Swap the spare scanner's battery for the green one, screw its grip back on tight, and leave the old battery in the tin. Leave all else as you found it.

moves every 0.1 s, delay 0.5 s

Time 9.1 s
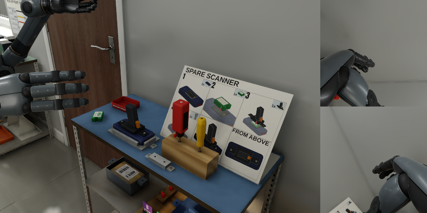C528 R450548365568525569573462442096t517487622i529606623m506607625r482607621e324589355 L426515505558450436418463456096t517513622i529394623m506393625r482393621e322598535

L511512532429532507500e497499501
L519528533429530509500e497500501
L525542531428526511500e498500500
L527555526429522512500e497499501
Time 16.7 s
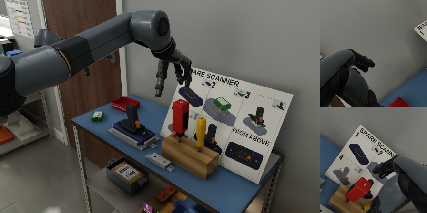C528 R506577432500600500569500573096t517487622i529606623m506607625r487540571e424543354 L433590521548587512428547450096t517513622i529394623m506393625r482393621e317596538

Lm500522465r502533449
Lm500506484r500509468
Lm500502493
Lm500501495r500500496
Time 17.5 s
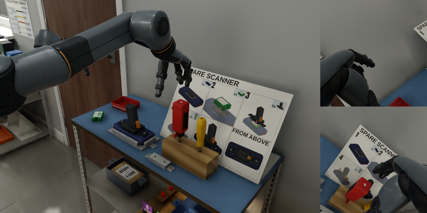C528 R506577432500600500569500573096t517487622i529606623m506607625r487540567e424543354 L433590521548587512428547450071t517513622i529395624m506456579r487460569e317596538

R518533519m500495500
R514539516500501500500i500495500m500495500
R508540510t500503500i500495500m500495500
R503540503t500505500i499495500m500495500
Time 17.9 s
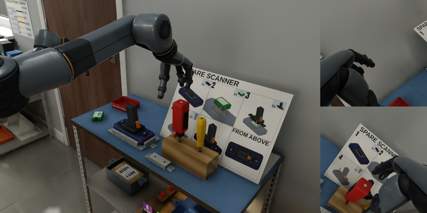C528 R508580434500600500569500573096t517491623i529602625m506603625r487540567e425545356 L433590521548587512428547450071t517513622i529395624m506456575r487460567e317596538

R500537500i500495500m500495500
R499529499t500504500i500495500m500495500
R500519500t500504500i500495500m500495500
R500508500t500504500i500495500m500495500
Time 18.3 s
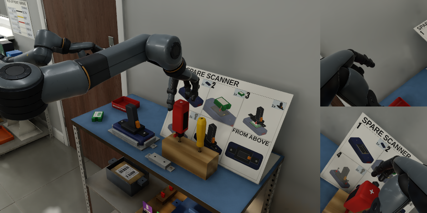C528 R515595441499600500569501572084t517496624i528596625m506597625r487540567e429551366 L433590521548587512428547450071t517513622i529395624m506457575r487460567e317596538

Rt500504500i500495500m500495500
Rt500504500i500495500m500495500
Rt499504500i500495500m500495500
R500500500t499504500i500495500m500495500
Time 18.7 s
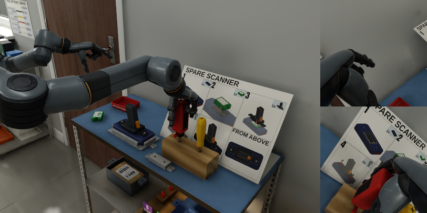C528 R515609441499600500569501572072t517501624i527589625m506591625r487540567e428557368 L433590521548587512428547450071t517513622i529395624m506457575r487460567e317596538

Rt500504500i500495500m500495500
Rt500504500i500495500m500495500
Rt500504500i500495500m500495500
Rt500504500i500495500m500495500
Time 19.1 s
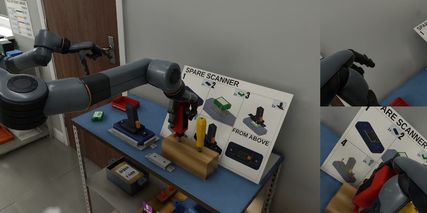C528 R515610441500600500569500572062t517506624i527583625m506585625r487540567e428558369 L433590521548587512428547450071t517513622i529395624m506457575r487460567e317596538

Rt500504500i500495500m500495500
Rt500504500i500495500m500495500
Rt500505500i500501500m500495500 L502500498499501499500
Rt500505499i500497499m500498499 L505501495495502498500
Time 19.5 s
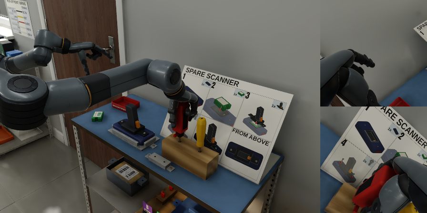C528 R515610441500600500569500572051t517510624i526577625m506579625r487540567e428558369 L433590521548587512428547450071t517513622i529395624m506457575r487460567e317596538

Rt501518497i499490498m500492497r500500498 L510502491491502498500
R499500500500500500500t502529493i499483496m500485495r500500497 L514502487488503497500
R500500500t503532491i498481495m500483494 L518503484485504496500
Rt504534489i498479494m500481493r500500497 L519504482483505495500
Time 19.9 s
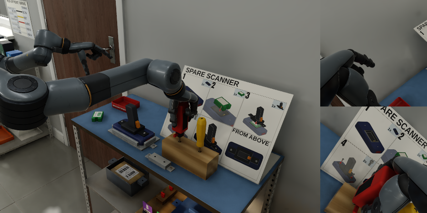C528 R515610441500600500569500572043t517515624i526573625m506574625r487540567e428558369 L433590521549587512428547450071t517513622i529395624m506457575r487460567e317596538

Rr500500497 L519504482483505495500
L519504482483504495500e508505490
R500495500r500500497 L520504482482504495500
R500486500 L520504481482505495500
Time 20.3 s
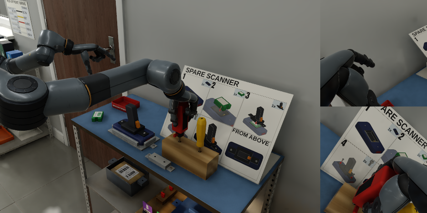C528 R515610442500600500569500572036t516519623i526572624m506572624r487540565e428558369 L438591516552585497427542446071t517513622i529395623m506457575r487460567e319597536

R500473500 L520504481483505494500
R499461500r500501497e504482495 L519504482483504494500
R497453501500501499500 L518504482483504495500
R493452503501502499500 L519504482483504495500
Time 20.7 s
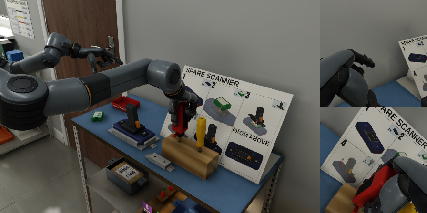C528 R515610441500600500569500572036t517520623i526572624m506572624r487540562e428558369 L447592507556578472426533441071t517513622i529395623m506457575r487460567e322600531

R483460508501506498500 L520505482483504495500
R467476515502511497500r500501499 L520505482483505495500
R455489521503515496500 L519505481483505495500
R451495523504516495500 L519505481483504495500
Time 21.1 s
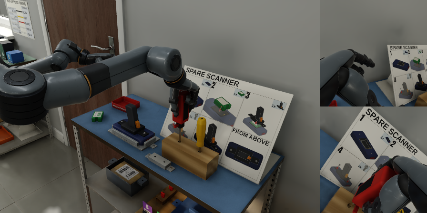C528 R515598441500600500569500572036t517520623i526572624m506572624r487541558e429554367 L456594498559563450424522439071t517513622i529395623m506457575r487460567e326603525

R452497523504515495500 L519506481483504495500
R455498521503514496500 L518505482484504496500
R462499518503512496500 L516505485487503497500
R471499514502509497500 L512503489490502497500
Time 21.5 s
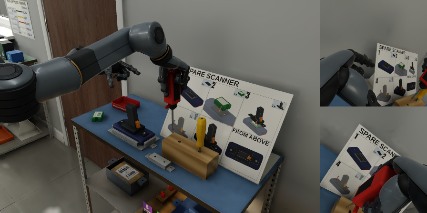C528 R505585446504600502577495563036t517520623i526572624m506572624r487542557e427550361 L465596489558544432421512440071t517513622i529395623m506457575r487460567e331604519

R482499509501506499500 L507503493494501498500
R492499504
L500500499499500500500
hold
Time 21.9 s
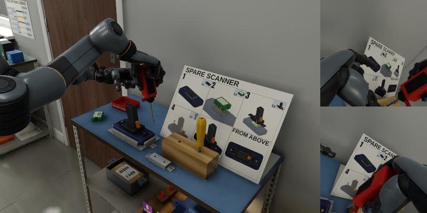C528 R486583456514599506588485544036t517520623i526571624m506572624r487542556e424554358 L473597481556522420418503443071t517513622i529395623m506457575r487460566e338604515

hold
L503501489
L508502478
L512503470
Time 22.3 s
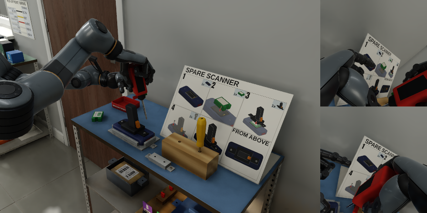C528 R479583459516598507591482537036t517520623i526571624m506572624r487542556e424558360 L476598478555514418417500444071t517513622i529395623m506457575r487460566e341604513

L514503469
L515502481
L515500498
L514499506
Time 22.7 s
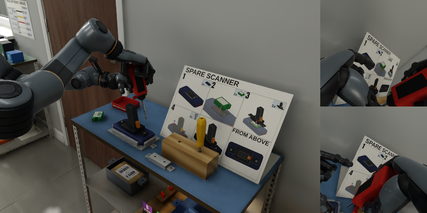C528 R479584459516599507591483537036t517520623i526571624m506572624r487542556e424558360 L477598475555514418417500444071t517513622i529395623m506457575r487460566e342604512

R499499502 L512500508
L507500505
L501499501t500497501
L491498495t500497501
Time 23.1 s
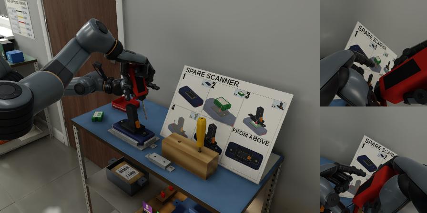C528 R480584459516599507591483537036t517520623i526571624m506572624r487542556e424558360 L483600465555514418417500445071t517513622i529395623m506457575r487460566e347604501

L481499495t500496501
L476500509t501498501e478508510
L475500525501499500500t501500500e476506526
L475499535505499501500t500501500e476503532
